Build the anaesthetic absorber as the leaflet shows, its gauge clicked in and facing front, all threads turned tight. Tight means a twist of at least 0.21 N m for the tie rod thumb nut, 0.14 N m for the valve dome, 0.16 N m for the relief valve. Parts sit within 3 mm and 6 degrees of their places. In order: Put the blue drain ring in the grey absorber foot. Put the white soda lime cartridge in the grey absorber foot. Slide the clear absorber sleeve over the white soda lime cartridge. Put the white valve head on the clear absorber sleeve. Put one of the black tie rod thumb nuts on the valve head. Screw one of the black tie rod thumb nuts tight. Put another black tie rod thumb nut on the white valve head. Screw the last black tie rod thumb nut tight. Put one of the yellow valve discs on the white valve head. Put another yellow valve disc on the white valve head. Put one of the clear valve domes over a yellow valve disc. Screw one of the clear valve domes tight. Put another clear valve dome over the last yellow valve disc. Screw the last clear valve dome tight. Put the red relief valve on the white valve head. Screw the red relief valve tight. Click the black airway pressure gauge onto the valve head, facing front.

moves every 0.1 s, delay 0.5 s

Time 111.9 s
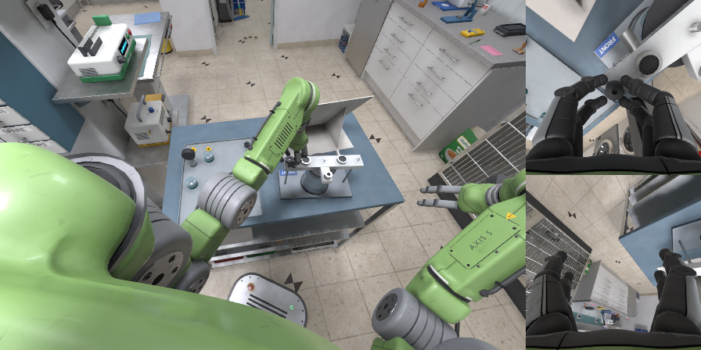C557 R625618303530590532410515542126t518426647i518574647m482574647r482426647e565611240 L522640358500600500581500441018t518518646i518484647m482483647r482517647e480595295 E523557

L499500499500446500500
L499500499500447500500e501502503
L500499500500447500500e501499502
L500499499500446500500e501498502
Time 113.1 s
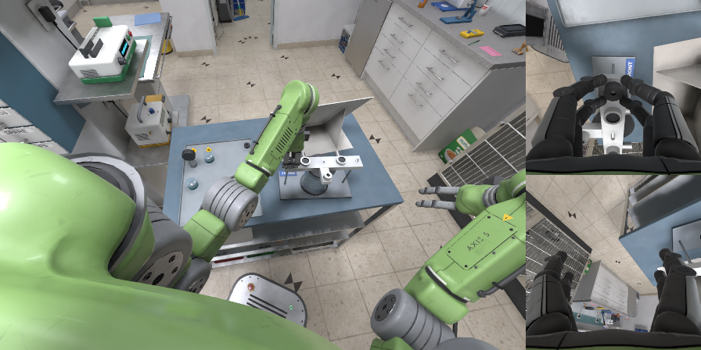C557 R625620303530590532410515542126t518426647i518574647m482574647r482426647e565612240 L522641358500600500489500599019t518517647i518483647m482482647r482518647e481601296 E523557

L499499499500446500500e500500502
L499499499500447500500e500500502
L499499499500447500500e500500502
L499499500500447500500e500499502
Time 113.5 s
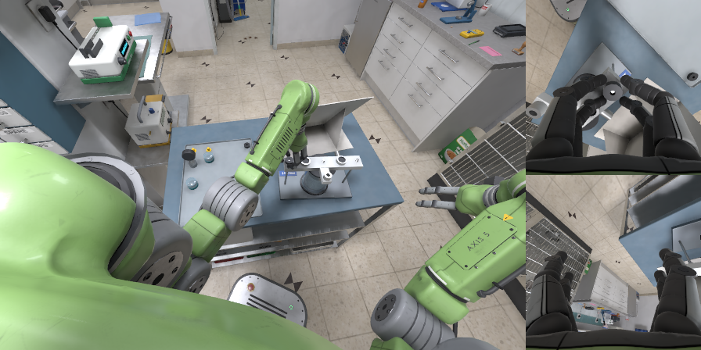C557 R625620303530590532410515542126t518426647i518574647m482574647r482426647e565612240 L522641358500600500423500564019t518517647i518483647m482482647r482518647e481601296 E523557

L499500500500446500500e500500502
L499500499500446500500e500501501
L499499499500446500500e500501501
L499499499500447500500e500502501
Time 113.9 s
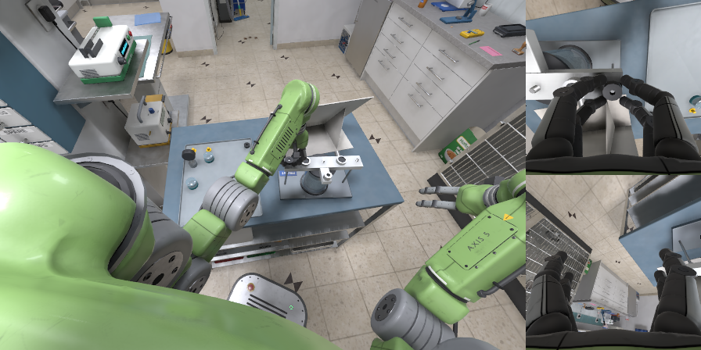C557 R625620303530590532410515542126t518426647i518574647m482574647r482426647e565612240 L522641358500600500400500491019t518517647i518483647m482482647r482518647e481601296 E523557

L499499499500447500500
L499500499500446500500
L499500499501449500500t500497500i500503500m500503500r500497500
L499500499500466500500t500495500i500505500m500505500r500495500
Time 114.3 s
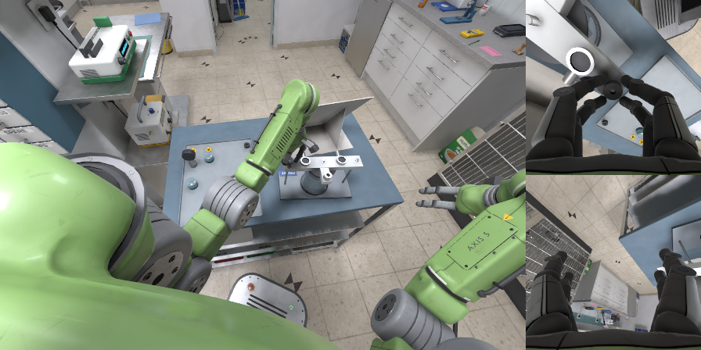C557 R625620303530590532410515542126t518426647i518574647m482574647r482426647e565612240 L522641358500600499435500424019t518517647i518483647m482482647r482518647e481601297 E523557

L499499499500483500500t500495500i500505500r500495500
Lt500496500i500505500m500505500r500495500
Lt500497498i500504498m500504498r500496498
Li500505498m500504498r500496498
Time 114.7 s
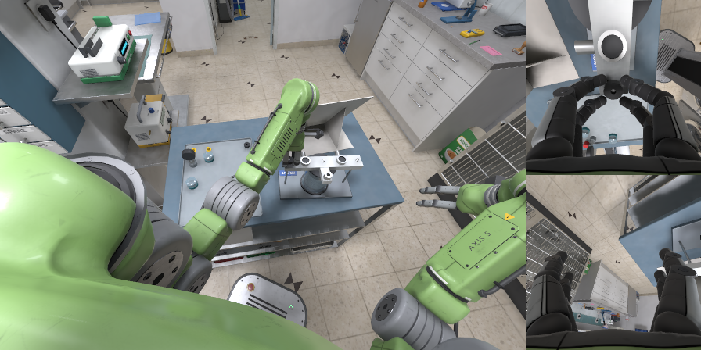C557 R625619303530590532410515542126t518426647i518574647m482574647r482426647e565611240 L522641358500600499507499400019t518517647i518483647m482482647r482518647e482603297 E523557

Lt500496499i500506498m500504499r500495499
L499499499500504500500r500497499
L499499499500521500500m500502500
Re501501501 L499499499500541500500e498490498
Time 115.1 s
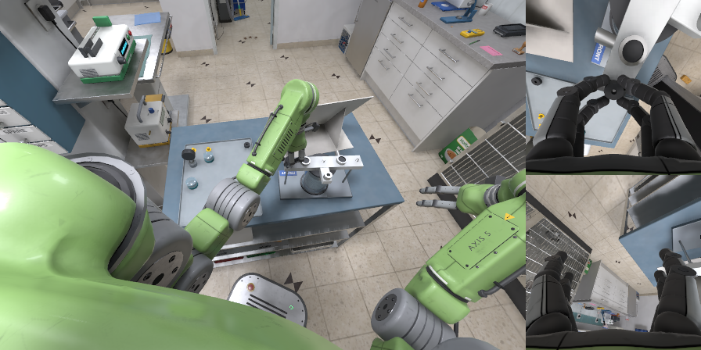C557 R625619303530590532410515542126t518426647i518574647m482574647r482426647e565611240 L522641358500600500540500408010t518513647i518487647m482487647r482513647e482605298 E523557

L499499499500552500500t500497499m500502499r500497499
L498499499500554499500i500505498
L498499499500553499500m500502499
L498499499500553500500t499498499i500505498r500497499
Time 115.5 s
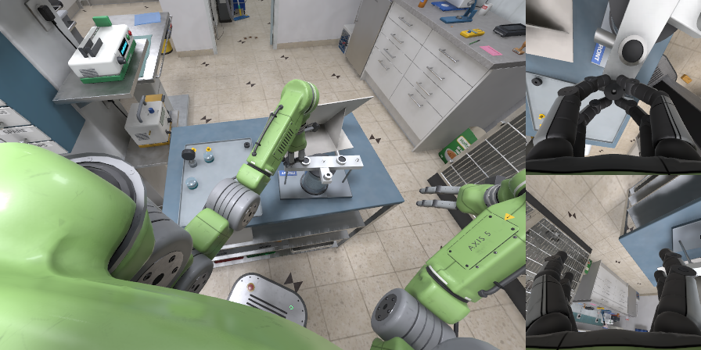C557 R625619303530590532410515542126t518426647i518574647m482574647r482426647e565611240 L522641358500600500538500407007t519511646i518488646m482491645r482509646e482605298 E523557

L498499499500553500500
L498499499500553500500
L498499499500554500500e500496500
L498499499500554499500
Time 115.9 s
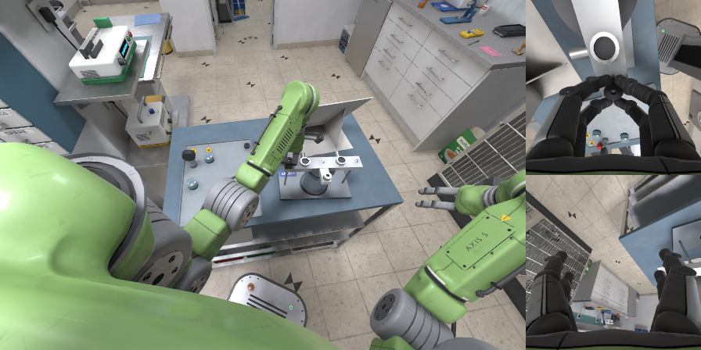C557 R625620303530590532410515542126t518426647i518574647m482574647r482426647e565613240 L522642358500600500472500404002t519508646i518490646m482492645r482508645e481602297 E523557

L499499499500553499500e500499501
L499499499500553500500e501500501
L498499499501554500500
L498499499500554500500e500499501
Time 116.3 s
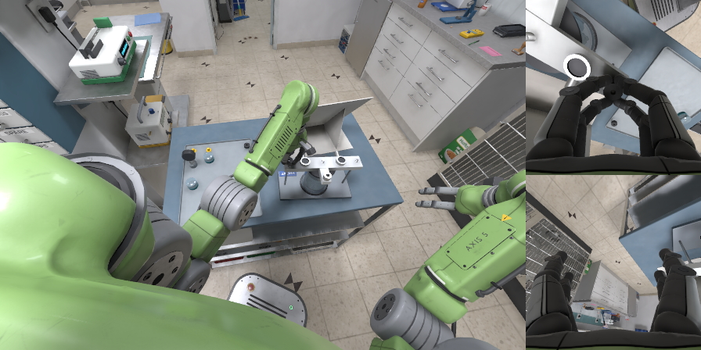C557 R625620303530590532410515542126t518426647i518574647m482574647r482426647e565613240 L522642358500600499413500451002t519508645i518491646m482492645r482508645e480598296 E523557

Re499497499 L498499499500553500500e501502502
L499499499500553500500
L498499499500554500500e500498501
L498499499500554500500e501501501
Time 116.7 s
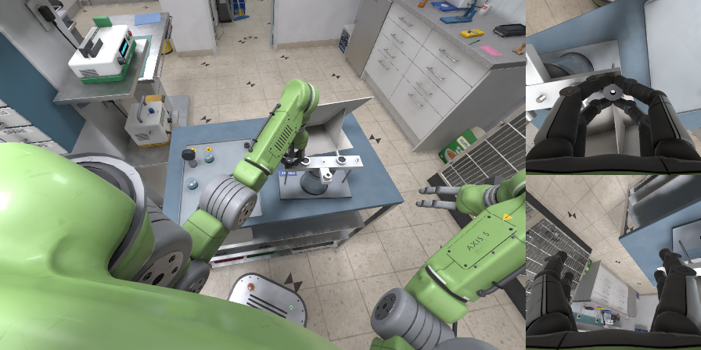C557 R625620303530590532410515542126t518426647i518574647m482574647r482426647e565612240 L522641358500600500403500526001t518508645i518491646m482492645r482508645e480597296 E523557

L498499499500553500500e501502501
L498498499500553500500
L498498499500553499500
L498499499500554499500
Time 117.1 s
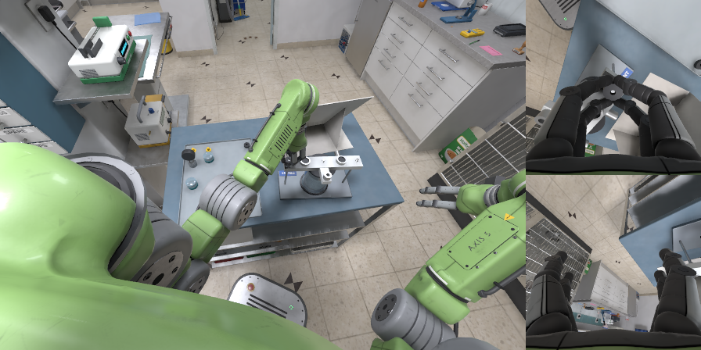C557 R625620303530590532410515542126t518426647i518574647m482574647r482426647e564611240 L522641358500600500449500586000t518508645i518491646m482492645r482508645e480597295 E523557

L498499499501554500500
L498498499501554500500
L498498499500554500500
L498498500500553500500
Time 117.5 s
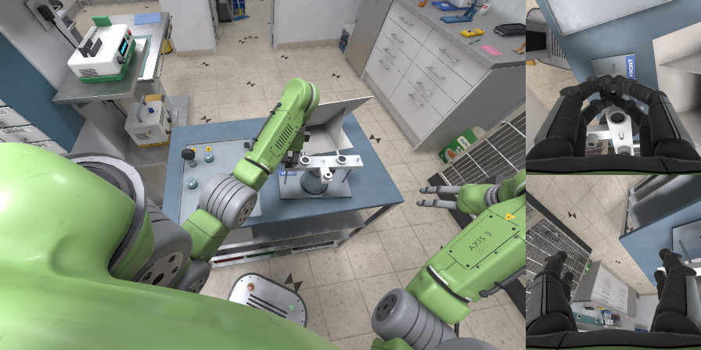C557 R625619303530590532410515542126t518426647i518574647m482574647r482426647e564611240 L522641358500600499524501597000t518508645i518492646m482492645r482508645e480596295 E523557

L498498500500553499500
L498498499500554499500
L498498499500554500500
L499499499501550500500i500503499
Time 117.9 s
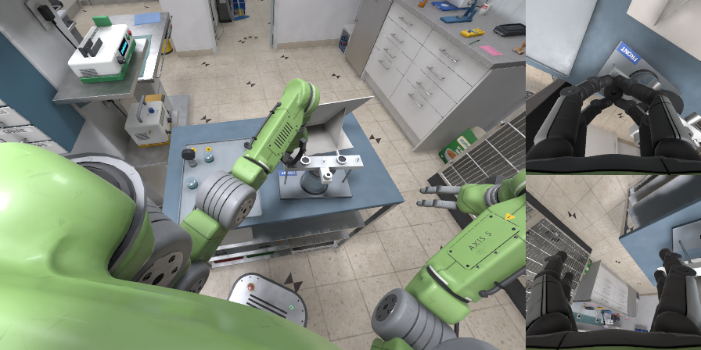C557 R625619303530590532410515542126t518426647i518574647m482574647r482426647e564611240 L522641358500600500585500552000t518508646i518492645m482493645r482508645e480592295 E523557

L499499499501532500500t500501500i500500499m500499501r500499500
L498498499500513500500t500506501i500495501m500494502r500505501
L499499499500503500500t500509501i500491501m500490502r500508501
L499500499500498500500t500508501i500491501m500490501r500509501
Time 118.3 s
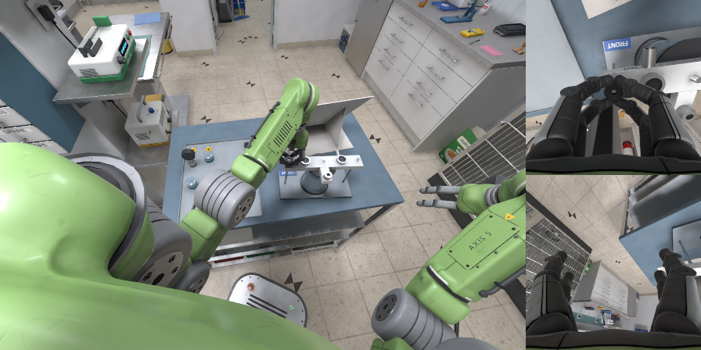C557 R625619303530590532410515542126t518426647i518574647m482574647r482426647e564611240 L522641358500600499597500478000t518508646i518492645m482493645r482509645e479591295 E523557

L500500498500479500500t500505500
L499500499500459500500t500501500m500497500r500503500
L499500499500449499500i500499500
L499500499500447500500
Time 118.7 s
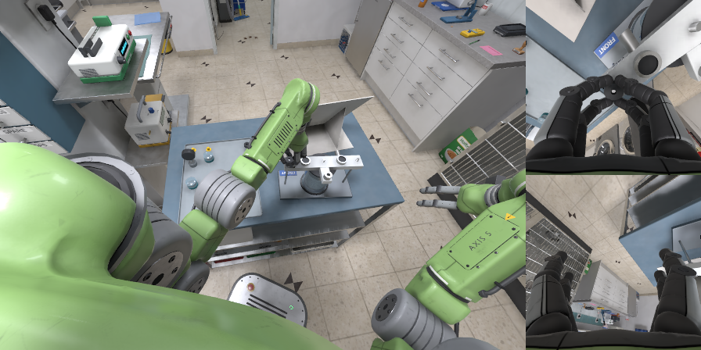C557 R625619303530590532410515542126t518426647i518574647m482574647r482426647e565611240 L522641358500600500576500435003t519510646i518491645m482492646r482510646e480591294 E523557

L499499499500446500500
L499499500500447500500
L499500499500447500500
L500499499500446500500
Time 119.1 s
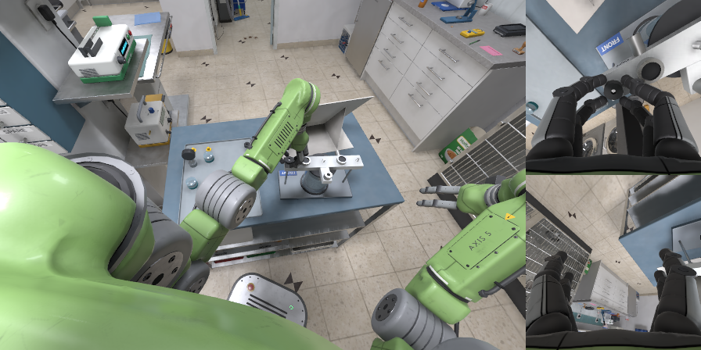C557 R625619303530590532410515542126t518426647i518574647m482574647r482426647e565611240 L523641358500600500591500459020t519518647i518482646m482482647r482518647e480593295 E523557

L500499499500446500500r500499500
L499499499500447500500e501503502
L499500499500447500500e500499502
L499499499500447500500e500497502
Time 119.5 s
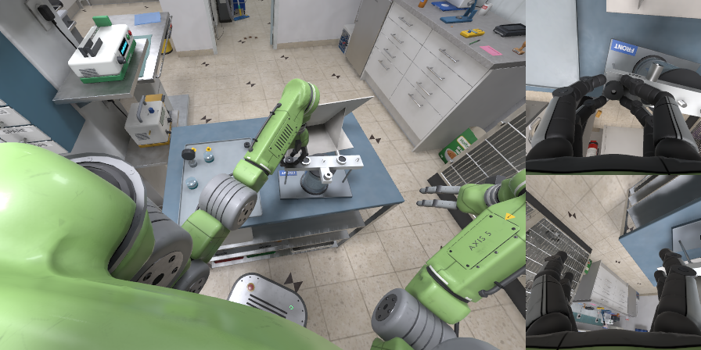C557 R625619303530590532410515542126t518426647i518574647m482574647r482426647e565611240 L522641358500600500594500534020t519517647i518482646m482482647r482518646e480597296 E523557

L499500499500446500500
Re500501501 L499499500500447500500e501499501
Re501502501 L499500499500447500500e500497501
Re501502501 L499499499500447500500e500496501
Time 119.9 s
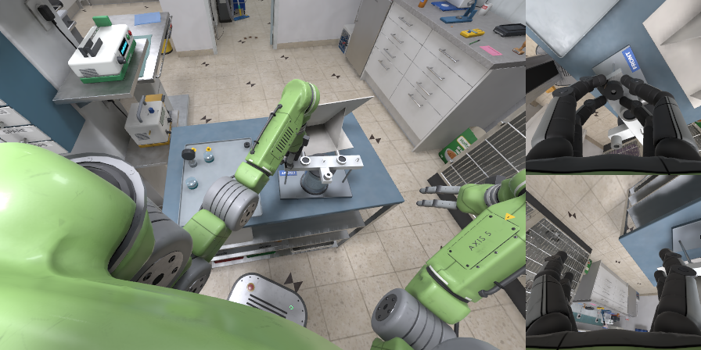C557 R625619303530590532410515542126t518426647i518574647m482574647r482426647e565611240 L523641358500600500543500590020t519517647i518482646m482482647r482518646e481601296 E523557

L499500499500446500500e500500502
L499499499500446500500e501501503
L499499499500446500500e501501502
L499499499500446500500e500499502
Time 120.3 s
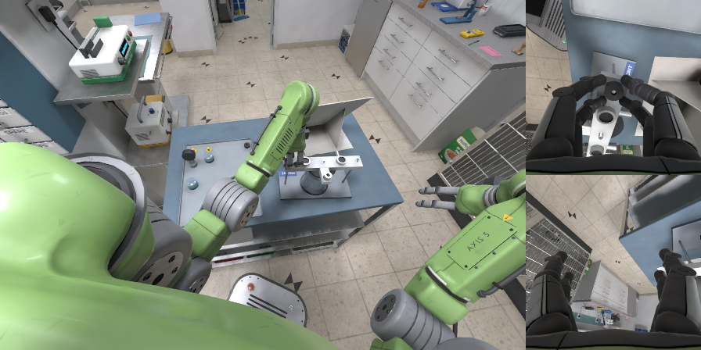C557 R625620303530590532410515542126t518426647i518574647m482574647r482426647e565612240 L523642358500600500468500595020t519517647i518482646m482482647r482517646e481602296 E523557

L499499499500446500500e500499502
L499500499500447500500e500500502
L499499499500447500500e500501502
L499499499500447500500e500500502
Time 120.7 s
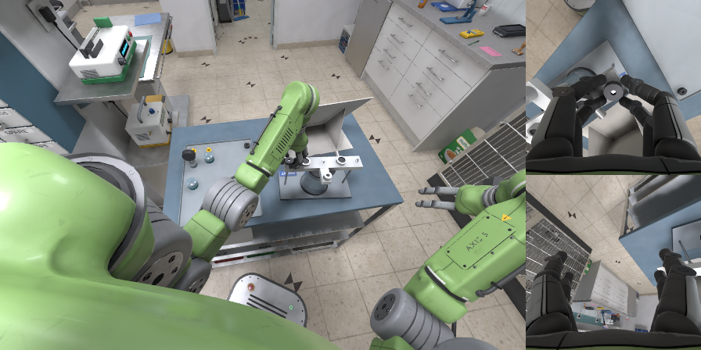C557 R625620303530590532410515542126t518426647i518574647m482574647r482426647e565612240 L523642358500600500411500545020t519517647i518482646m482482647r482517646e481601296 E523557

L499499499500447500500e500499501
L499500500500446500500e500501502
L499500499500446500500
L499499499501446500500
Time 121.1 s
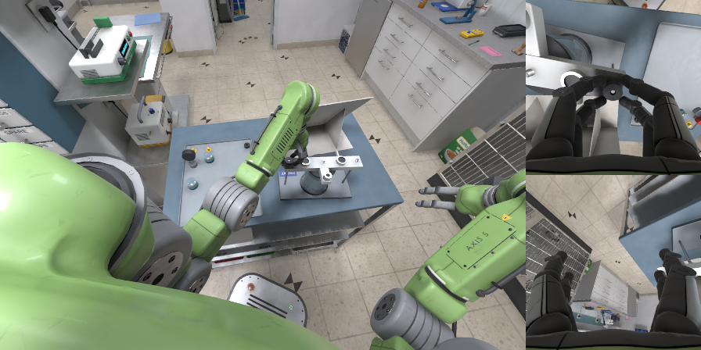C557 R625620303530590532410515542126t518426647i518574647m482574647r482426647e565612240 L522642358500600500405500469020t519517647i518482646m482482647r482517646e481601296 E523557

L499499499501447500500
L499500499500450500500t500497500i500503500m500503500r500498500
L499499499500466500500t500495500i500505500m500505500r500496500
L499499499500483500500t500495500m500505500r500496500
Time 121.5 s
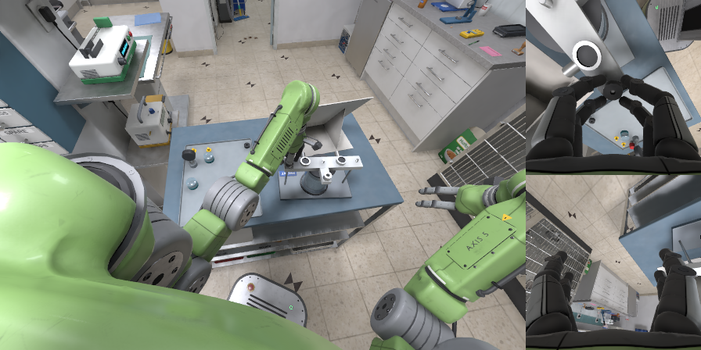C557 R625620303530590532410515542126t518426647i518574647m482574647r482426647e565612240 L522642358500600499453499412020t519517647i518482646m482482647r482517646e481601297 E523557

L499499499500494500500t500496500i500505500m500505500r500496500
Lt500498499i500502499m500503499r500498499
Lt500496498i500506498m500506498r500494498
L499500499r500495499
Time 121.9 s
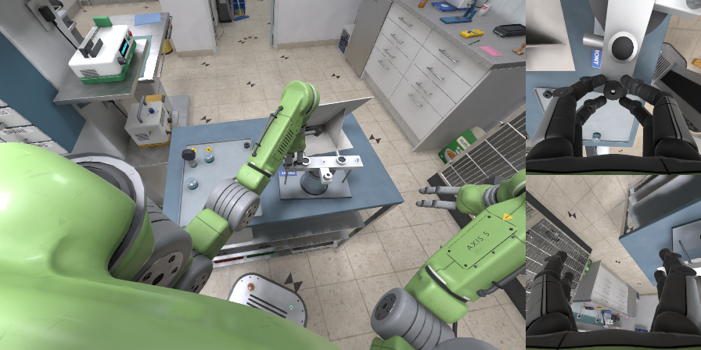C557 R625620303530590532410515542126t518426647i518574647m482574647r482426647e565612240 L522641358500600500527500404019t519517647i518483646m482482647r482517646e482606298 E523557

Re501501501 L499500499500504500500t500497499e499497499
L499499499500522499500m500502499r500498499
L499499499500541499500
L499499499500551500500
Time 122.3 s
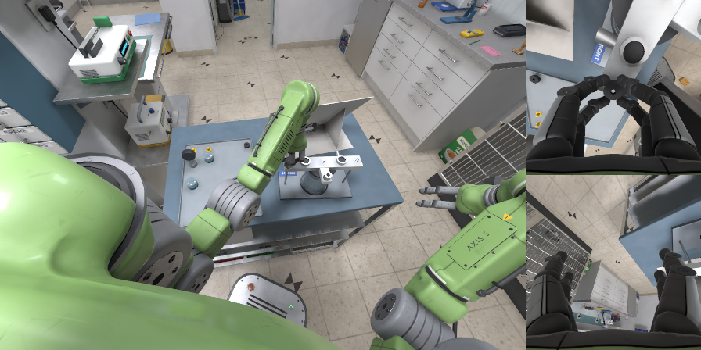C557 R625620303530590532410515542126t518426647i518574647m482574647r482426647e565612240 L522641358500600500542500409008t519511646i518487646m482489646r482512646e482606298 E523557

L499499499500553500500r500498499
L499499499500554500500m500501500
L499499499500554500500t499499500i500504499m500502500r500497500
L499499499500554499500
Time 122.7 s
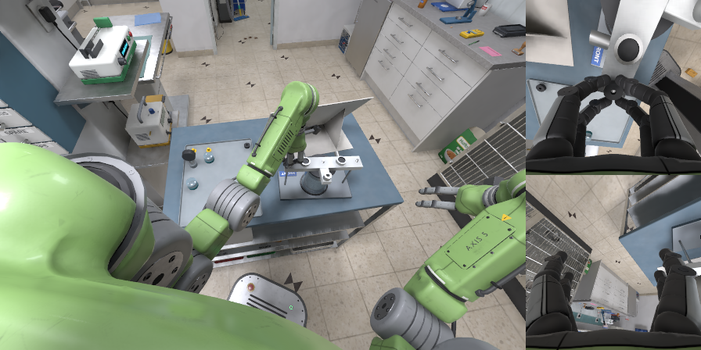C557 R625620303530590532410515542126t518426647i518574647m482574647r482426647e565613240 L522642358500600500523499403005t519509645i518488646m482491645r482510646e482605297 E523557

L499499499500553499500r500497499
L499499499500553500500t500498500i500504499m500503499r500497499
L499499499501553500500
Re499497500 L499499499500554500500e500501500
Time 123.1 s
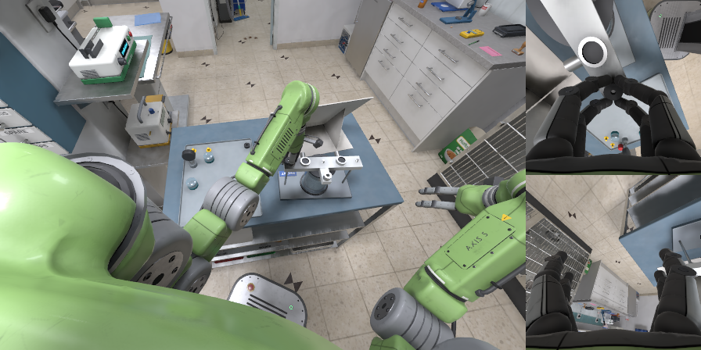C557 R625620303530590532410515542126t518426647i518574647m482574647r482426647e565613240 L522642358500600500448500414002t519508645i518490646m482492645r482510645e481602297 E523557

L499499499500554500500t500499500i500503499
L499499499500553500500t500501500m500501500r500498500e500501501
L499499499500553500500i500502499r500499500
L499500499500554500500i500501500m500500501e500499501
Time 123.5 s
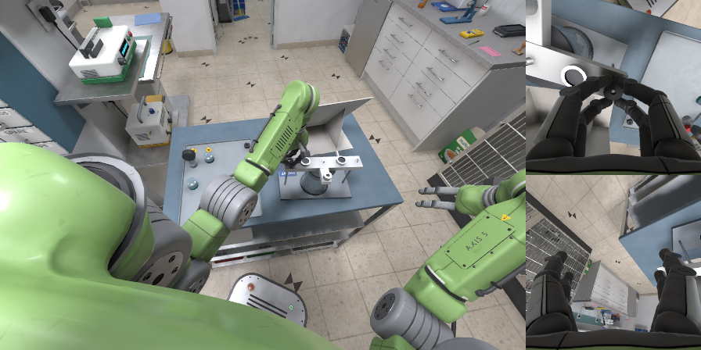C557 R625620303530590532410515542126t518426647i518574647m482574647r482426647e565613240 L523642358500600500403500475001t519508646i518491646m482492645r482509645e481598296 E523557

L499500499500554499500e500501501
L498499499500554499500t499501500m500499500e500502501
L498499499500553500500r500499500
L499500499500554500500i500501500
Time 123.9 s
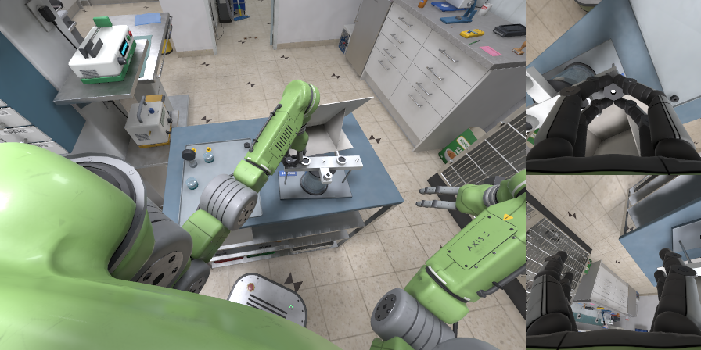C557 R625620303530590532410515542126t518426647i518574647m482574647r482426647e565612240 L523641358500600500413500550001t519508646i518491646m482493645r482509646e481597296 E523557

L499500499500554500500
L499499499501553500500r500501500
L499499499501553500500
L499500499500553500500
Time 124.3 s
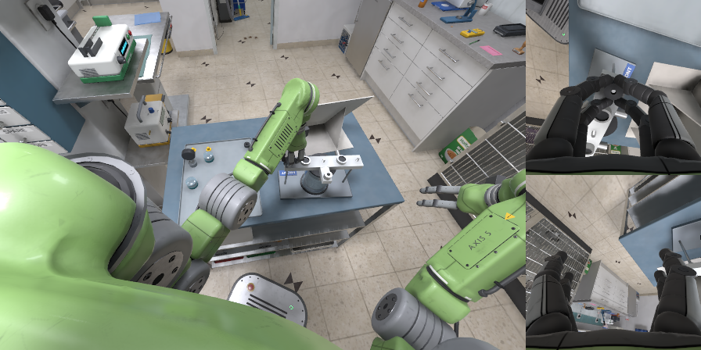C557 R625619303530590532410515542126t518426647i518574647m482574647r482426647e565611240 L523640358501600500473501596002t519509646i518491646m482492646r482509646e480596296 E523557

L499499499500554499500r500499500
L499499499500554499500
L499499499500554500500i500501499
L499499499500554500500
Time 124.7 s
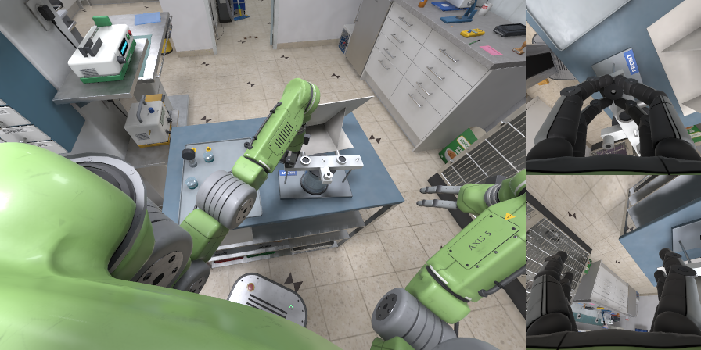C557 R625619303530590532410515542126t518426647i518574647m482574647r482426647e565611240 L523641358500600500548500588002t519509646i518491646m482492646r482509646e480593295 E523557

L499499499500554500500
L499499499500553499500
L499499499500550499500
L499499499501532500500t500502501i500499500m500498501r500501500
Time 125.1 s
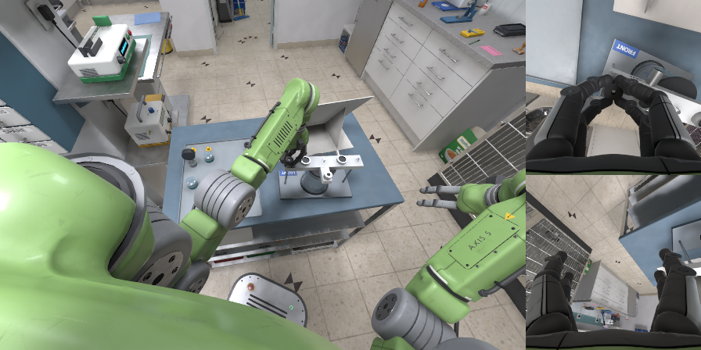C557 R625619303530590532410515542126t518426647i518574647m482574647r482426647e565611240 L523641358500600500596500528002t519509646i518491646m482492646r482510646e480591294 E523557

L499500499501513500500t500506501i500495500m500494501r500505500
L499500499500504500500t500508501i500492501m500491501r500508501
L499501499500498500500t500507500i500492500m500491500r500507500
L499500500500479500500m500494500
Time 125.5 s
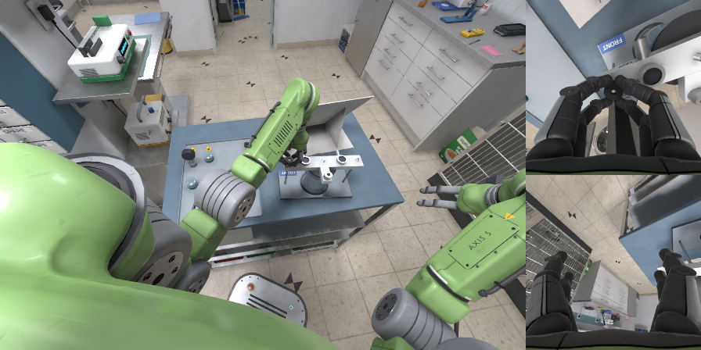C557 R625619303530590532410515542126t518426647i518574647m482574647r482426647e565611240 L522641358500600499589499454002t519509646i518491646m482492646r482509646e480591295 E523557

L499500500500459500500i500498500m500498500r500502500
L499499500500449500500
L499500498500446500500
L499499499500446500500
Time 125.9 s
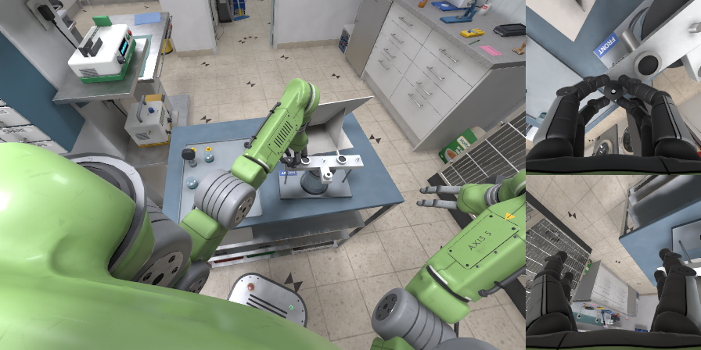C557 R625619303530590532410515542126t518426647i518574647m482574647r482426647e565611240 L523641358500600500577500436014t519515647i518486646m482486646r482515647e480591295 E523557

L499500499500447500500
L499499499500447500500
L499500499500447500500
L499499499500447500500
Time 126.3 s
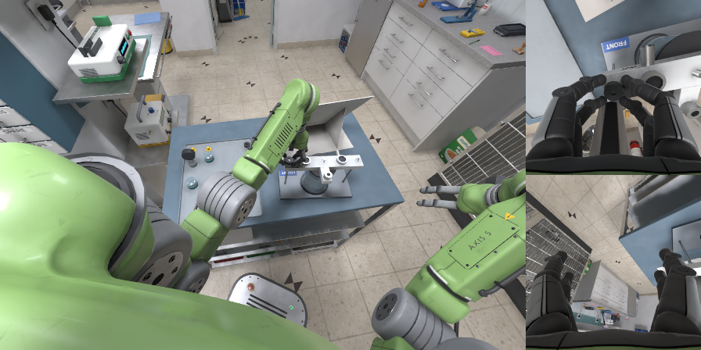C557 R625619303530590532410515542126t518426647i518574647m482574647r482426647e565611240 L522641358500600500599500489020t519518646i518482646m482482646r482517647e480594295 E523557

L499499499500447500500e501503502
L499499499500446500500e501499501
L499500499500447500500e501498501
L499500499500446500500e501499501
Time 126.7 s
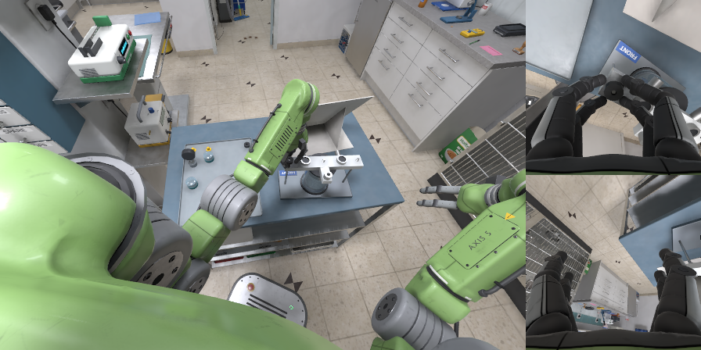C557 R625619303530590532410515542126t518426647i518574647m482574647r482426647e565611240 L522641358500600500578500562020t519518646i518482646m482483646r482518647e481598296 E523557

L499499500500447500500
Re500501501 L499499499500447500500e501499502
L499499499500447500500e500498502
L499500499500446500500e500499502
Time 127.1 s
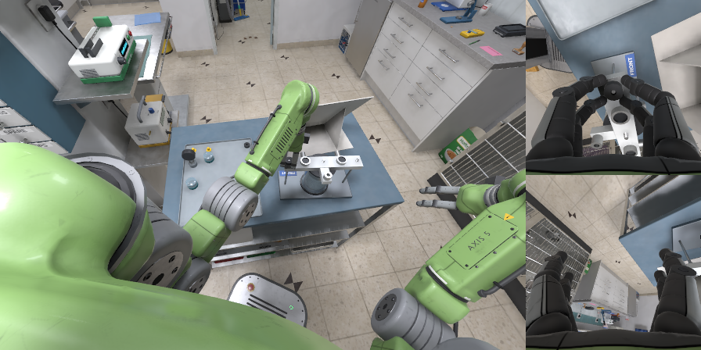C557 R625619303530590532410515542126t518426647i518574647m482574647r482426647e565612240 L522641358500600500512500599020t519518646i518482646m482483646r482518647e481601296 E523557

L499500499500446500500e501502503
L499499499500446500500e501500503
L499499499500447500500e500499502
L499499499500447500500e500498501
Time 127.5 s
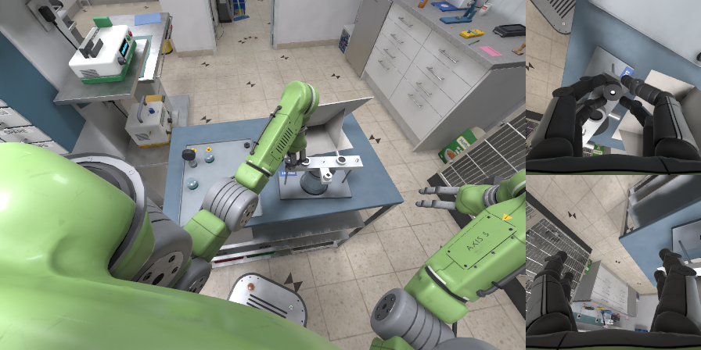C557 R625620303530590532410515542126t518426647i518574647m482574647r482426647e565612240 L522642358500600500440500580020t519518646i518482646m482483646r482518647e481602296 E523557

L499500499500446500500e500500502
L499500499500446500500e500501502
L499499499500447500500e500500502
L499499499500447500500e500499501
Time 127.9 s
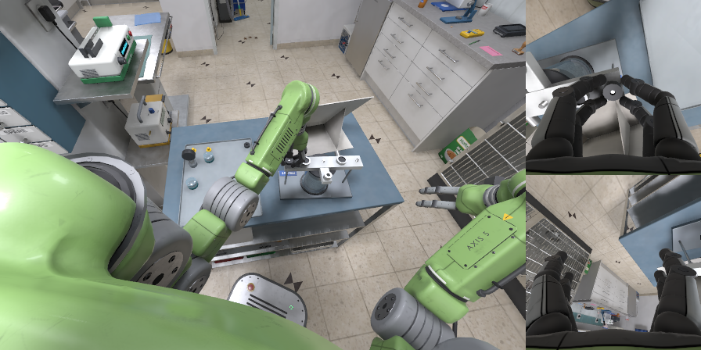C557 R625620303530590532410515542126t518426647i518574647m482574647r482426647e565612240 L522642358500600500401500514020t519518646i518482646m482483646r482518647e481602296 E523557

L499500499500446500500e500501501
L499500499500446500500
L499499500501447500500
L499499500501447500500
